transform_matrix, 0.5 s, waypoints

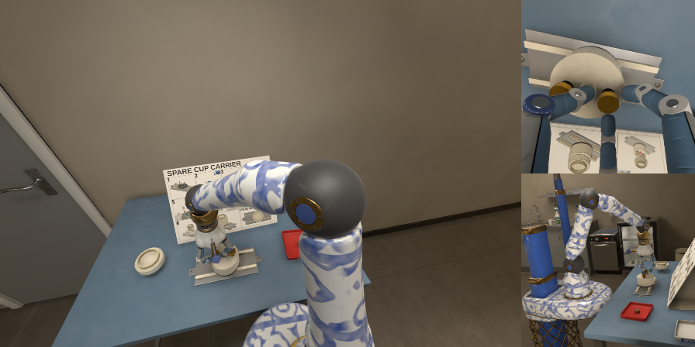R 375 240 96, 0 0 -100, 26 97 0, 35, tips 0 -25 147, 22 13 147, -22 13 146. Base. Camera 26 139 678, 79 -11 -60, -14 -99 0
matrix: -0.966 0.260 0.002 0.375 0.260 0.966 0.003 0.240 -0.001 0.004 -1.000 0.096; gripper: 0.035; thumb: 0.000 -0.025 0.147; index: 0.022 0.013 0.147; middle: -0.022 0.013 0.146
base: 0.000 0.000 0.000

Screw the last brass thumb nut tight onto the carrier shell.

matrix: -0.677 -0.736 -0.002 0.375 -0.736 0.677 0.004 0.240 -0.001 0.005 -1.000 0.096; middle: -0.021 0.013 0.147
